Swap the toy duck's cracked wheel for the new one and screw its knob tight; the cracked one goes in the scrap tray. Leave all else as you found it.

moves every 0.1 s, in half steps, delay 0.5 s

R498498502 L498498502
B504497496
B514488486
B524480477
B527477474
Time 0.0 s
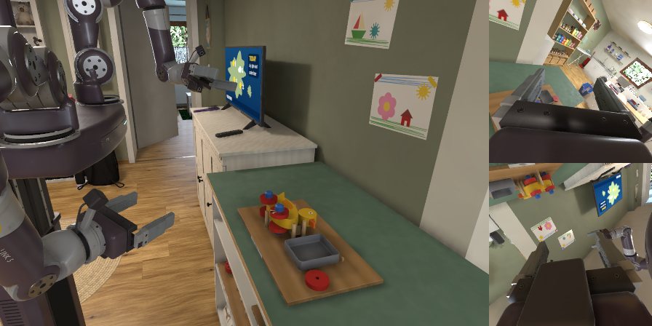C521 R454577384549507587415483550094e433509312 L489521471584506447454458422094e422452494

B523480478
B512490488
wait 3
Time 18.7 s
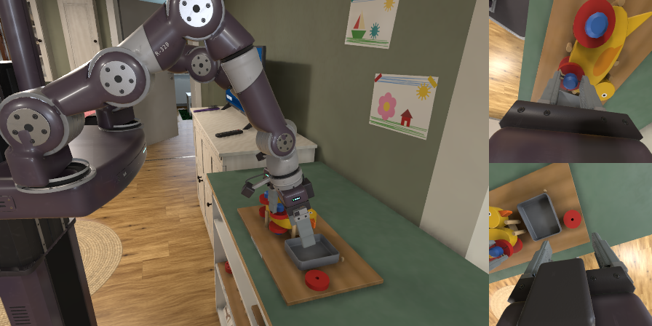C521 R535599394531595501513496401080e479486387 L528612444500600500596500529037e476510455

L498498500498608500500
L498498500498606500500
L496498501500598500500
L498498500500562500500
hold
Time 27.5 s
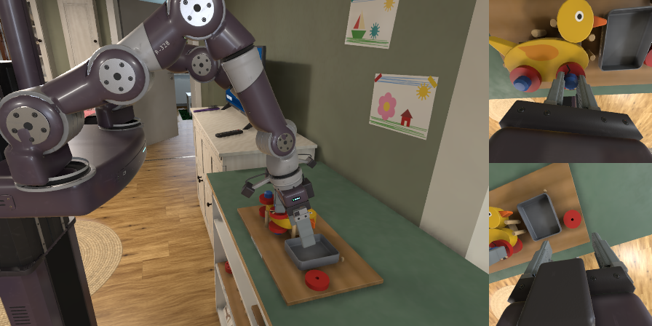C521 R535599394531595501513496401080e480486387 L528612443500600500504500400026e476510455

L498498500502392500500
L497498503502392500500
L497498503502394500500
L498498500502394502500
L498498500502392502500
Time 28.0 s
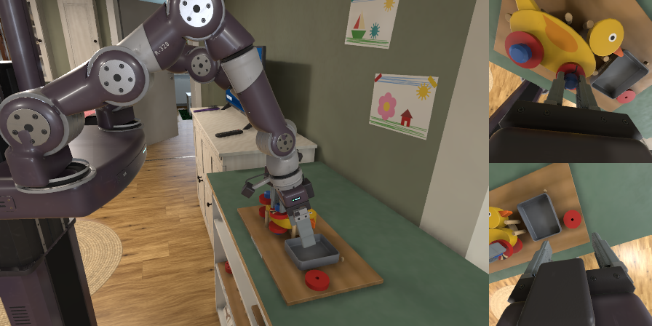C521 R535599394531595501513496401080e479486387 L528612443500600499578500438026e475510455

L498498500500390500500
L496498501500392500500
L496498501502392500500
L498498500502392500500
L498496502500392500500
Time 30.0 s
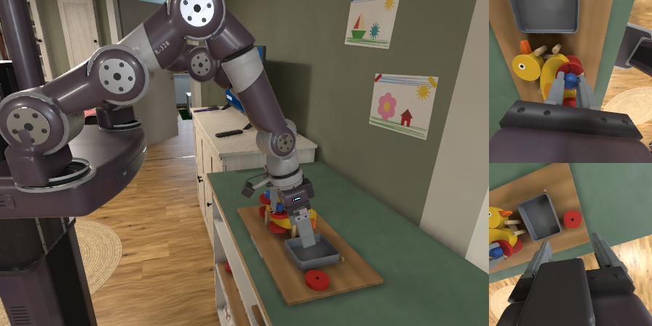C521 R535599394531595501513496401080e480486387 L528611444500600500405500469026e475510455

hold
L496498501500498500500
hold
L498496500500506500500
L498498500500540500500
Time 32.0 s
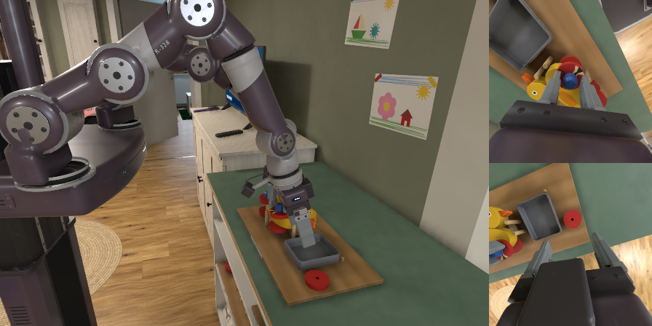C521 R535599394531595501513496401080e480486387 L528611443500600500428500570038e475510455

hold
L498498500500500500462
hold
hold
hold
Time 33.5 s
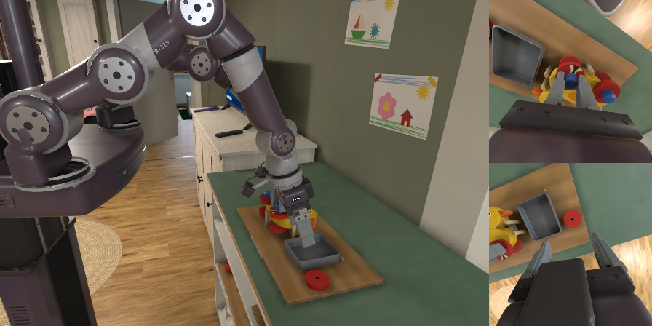C521 R535599394531595501513496401080e480486387 L528611443500600499431500572026e475510455

L496498501502404500500e498506500
L498498500500404500500
L498498500500404500500
L498498500502404500500
L498498500502412500500
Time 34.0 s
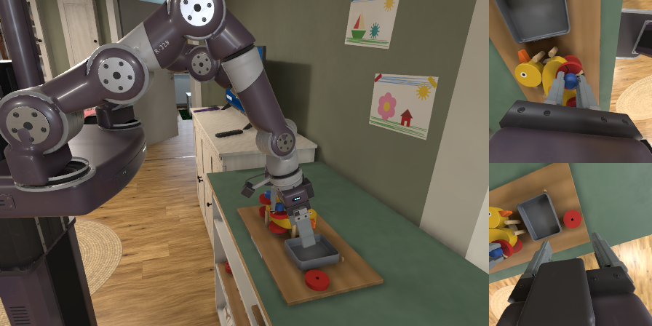C521 R535599394531595501513496401080e480486387 L528611443500600500402500480026e476509455

L498494500502446500500
L496488501
L496486501500498498500
L498488500
L498492500
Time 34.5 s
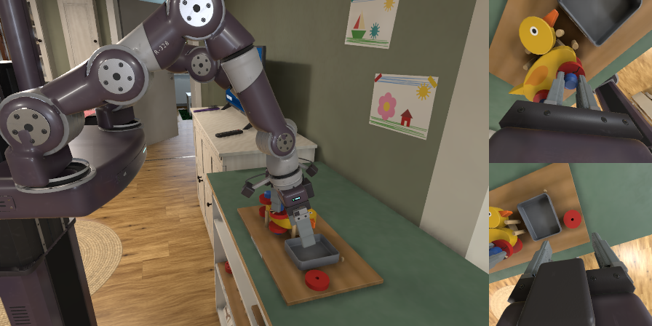C521 R535599394531595501513496401080e480486387 L528611444500600500451500413026e475510455

L498496500
hold
hold
L498480500
L497460505
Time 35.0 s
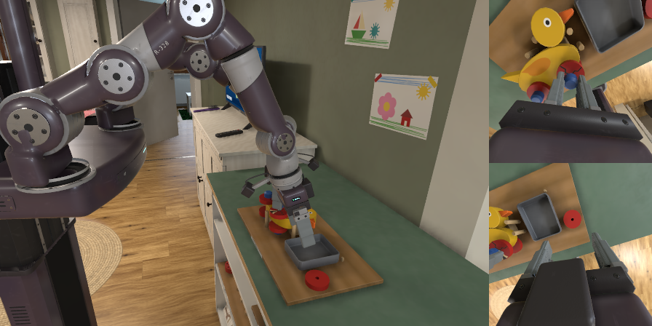C521 R535599394531595501513496401080e480486387 L528609443500600500454500411026e475508455

L500444525499496496500
L502442547498492492500
L507458574499488486500
L511480594500486482500
L513488602499484480500
L513488602501484479500
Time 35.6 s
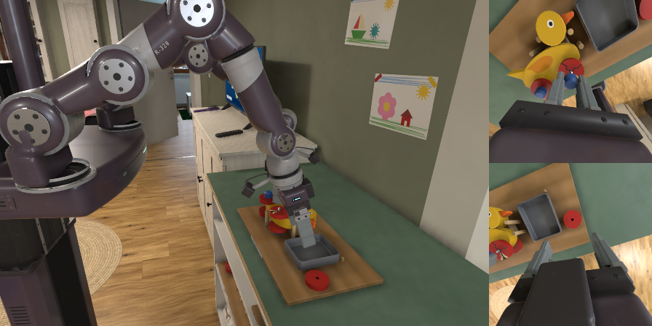C521 R535599394531595501513496401080e480486387 L529601446502600500455501411026e473502457

L510488596503484479500
L508488588504486481500
L508490570503488487500
L506494546502492491500
L501498522
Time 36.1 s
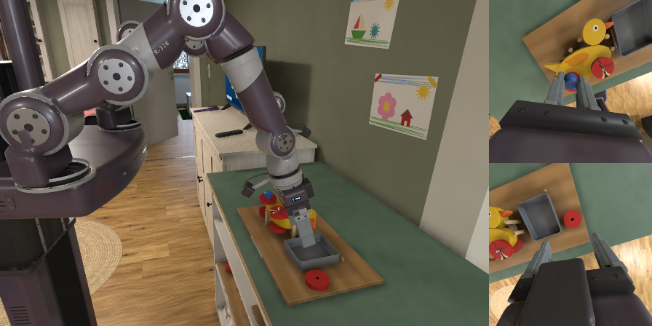C521 R535599394531595501513496401080e480486387 L532594473521598500469507405026e467493470

L497498507502498498500
hold
hold
hold
hold
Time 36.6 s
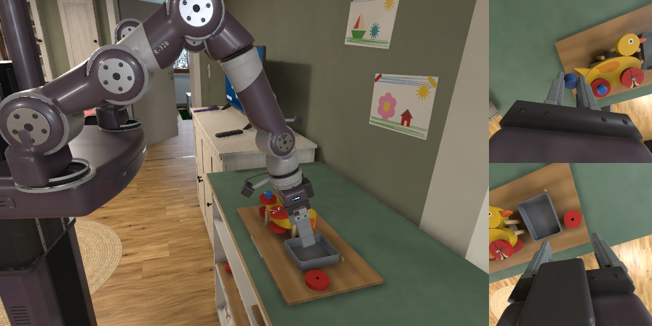C521 R535599394531595501513496401080e480486387 L534593487529596503477510403026e465492478

R498498500
R500498502
R506496507500500498500
R513494511499498494500
R518492516500496492500 L498498500
R522492524502494489500
R524490532501494487500
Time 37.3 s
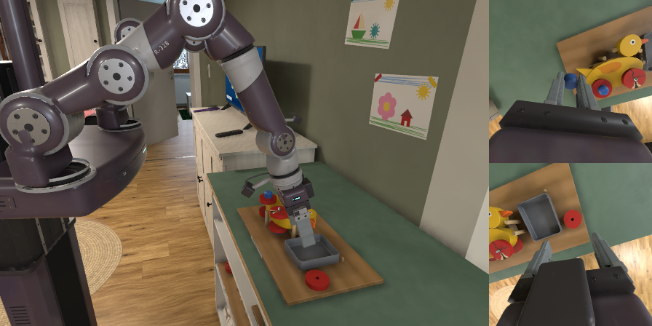C521 R535599394531595501513496401080e480486388 L534593487530595504478511403026e465492478

R525488539503492487500e504506519
R526488550507490486500e504506519 Le498508500
R524486558509488486500e503508522
R517490566510486490500e499510523
R511490573512486491500e499512523
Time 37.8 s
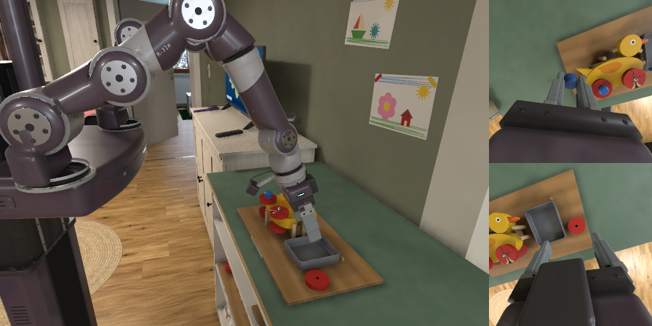C521 R540597399537593502516495401080e480487390 L534593487530595504478511403026e465492478

R501492576513484495500e497512523
R489496576512482499500e497510521
R478500583513480503500e496512526
R469506573510482508500e498510525
R464508559504484509500e500508525
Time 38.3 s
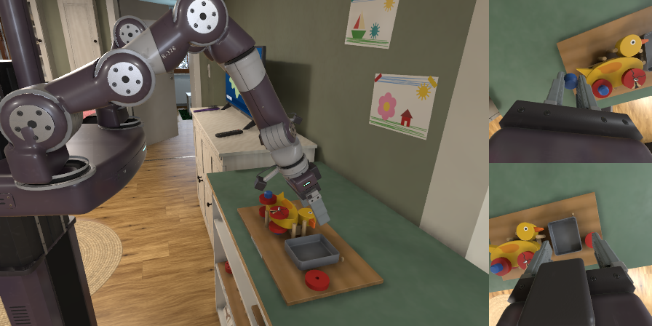C521 R547594415546588512526500403080e480489397 L534593487530595504478511403026e464492478

R462512550500486510500e497508523
R461514538498488511500e495510522
R461514527494488512500e494508520
R463512519490492510500e494508520
R469512509489494507500e494506518
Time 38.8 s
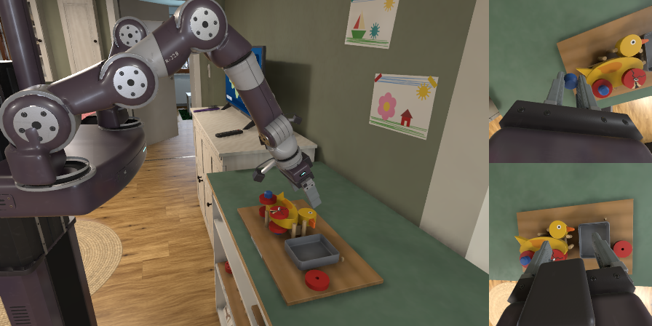C521 R543595435541587528541509409080e479491403 L534593487530595504478511403026e464492478

R476512503489496505500e495506515
R482508500488498503500e497506513
R487506497490498500500e496504511
R491504496492500500500e498504509
R493502495494500499500e497504507
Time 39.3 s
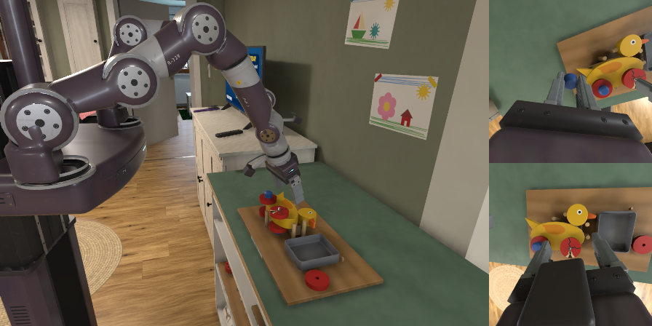C521 R533599444530592526549509413080e477492409 L534593487530595504478511403026e464492478

R495500497496500499500e499504504
Re500502502
Re502502502
Re502502500
Re500504500
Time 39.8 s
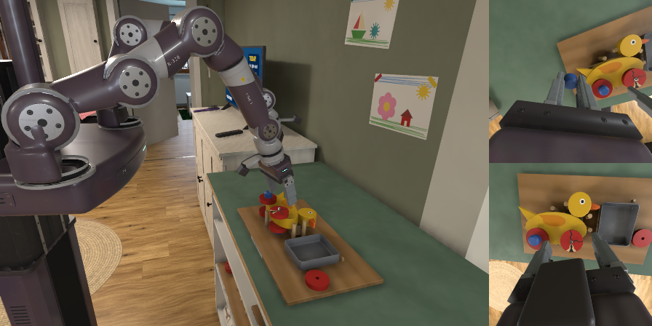C521 R530601444529594518550501414080e475493412 L534593487530595504478511403026e464492478

Re500502500
hold
hold
R496518499500500500495 Le496510501
R494534499
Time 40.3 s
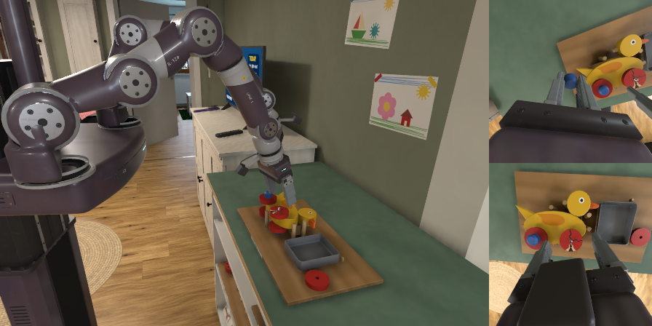C521 R530601444529594517550500414080e475493412 L534593487530595504478511403026e464492478

R494540501
R494538501500500500500
R496536499
R498530498
R498516498
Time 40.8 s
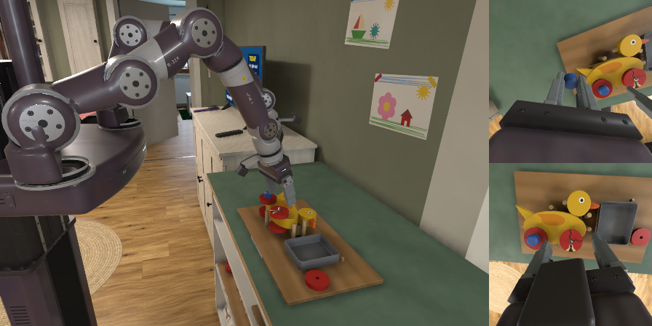C521 R529605444529594517550500414075e476496413 L534593487530595504478511403026e464493478

hold
hold
R498496498500500500460
R498498498500500500460
R500498498500500500460
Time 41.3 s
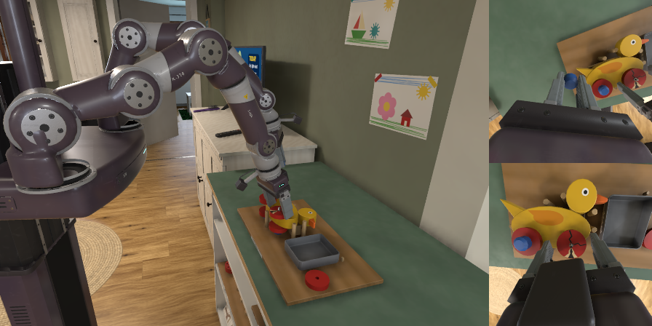C521 R529614445528594517550500414075e478503415 L534593487530595504478511403026e464493478

R500498498500500500490
R498498498500500500490
R498498498500500500490
hold
hold
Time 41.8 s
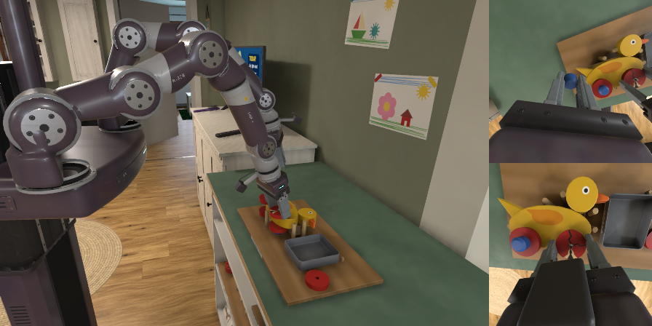C521 R529614445528595517551500414055e478503415 L534593487530595504478511403026e464493478

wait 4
R495496497
hold
hold
hold
R498486498
R498472498
R498466498
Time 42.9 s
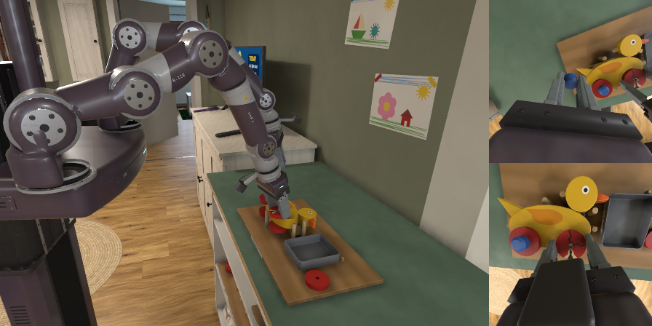C521 R528614445528595516551500414055e478503415 L534593487530595504478511403026e464493478

R499464496
R503454493500502500500
R511448483500504500500
R531470454500512500500
R550502425500520500500
R562520414500522500500
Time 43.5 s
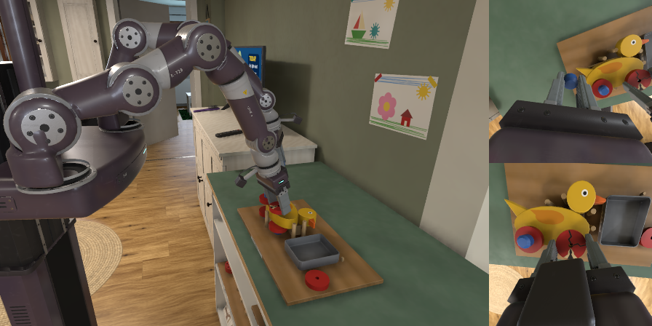C521 R528607444528594517551500414055e476498413 L534593487530595504478511403026e464493478

R562528414500520498500
R552542424500518498500
R538554440500514498500
R519554467500508498500
R506544488
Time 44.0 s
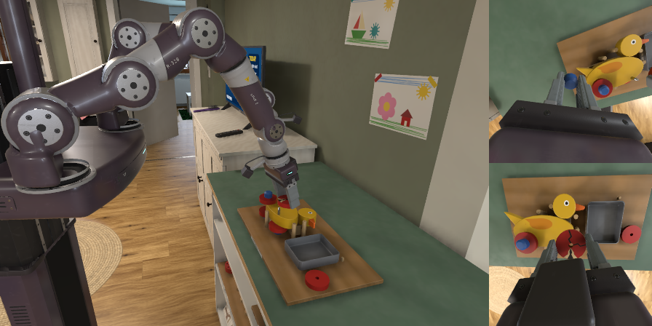C521 R537602433530595514541500409055e480496405 L534593487530595504478511403026e464493478

R500524498
hold
hold
R498512498
R498528500
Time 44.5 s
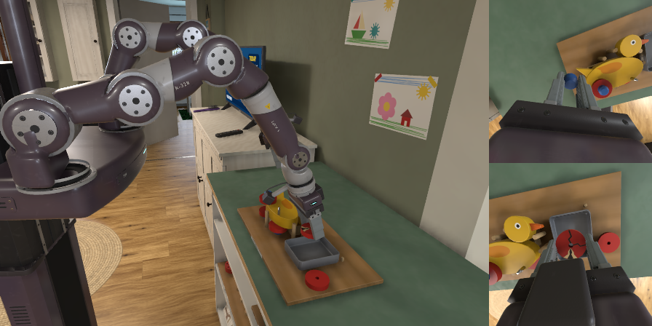C521 R548616418531595510529500404055e487509399 L534593487530595504478511403026e464493478

R498534500
R498530500
R498528498
R498526498
R495526497
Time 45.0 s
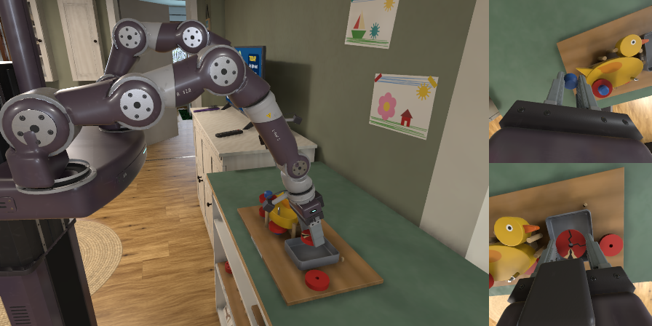C521 R548620418531595510529500404055e488512399 L534593487530595504478511403026e464493478

R498520498500500498510
R498512498500500498509
hold
hold
hold
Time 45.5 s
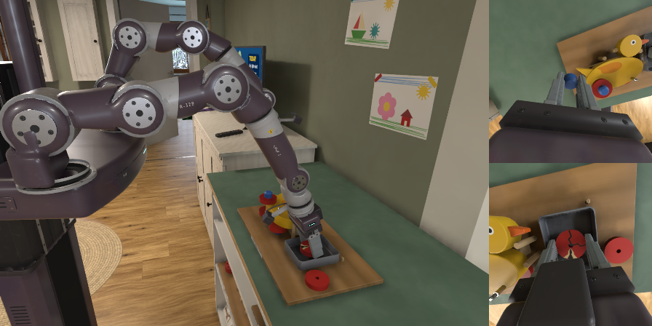C521 R548628418531595510529500404055e489520400 L534593487530595504478511403026e464493478

hold
R498480500
R498458498500502500516
R499434496500506500500
R498426492500510500500
R499446486500520500500
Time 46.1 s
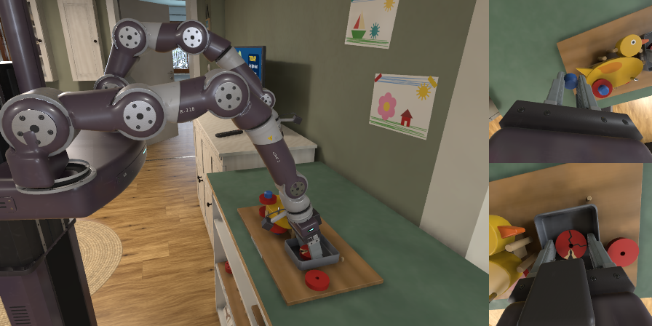C521 R548630418532594509529500404064e489521400 L534593487530595504478511403026e464493478

R499476478500532500500
R498494474500536500500
R498500474500534500500
R497500476498534500500
R494500475498536500500
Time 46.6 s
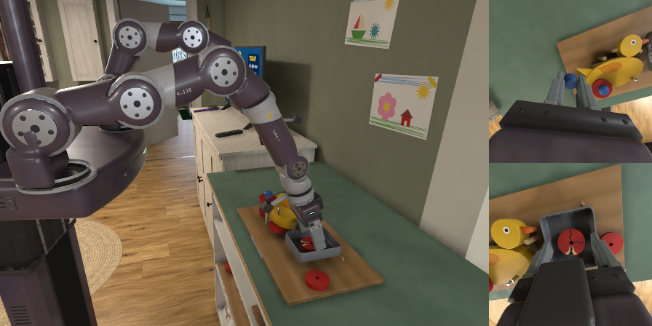C521 R548616416533594507521500402076e487508399 L534593487530595504478511403026e464493478

R494500475500536500500
R494502475500536500500
R497502476500536500500
R495500477500534500500
R495500477500534500500
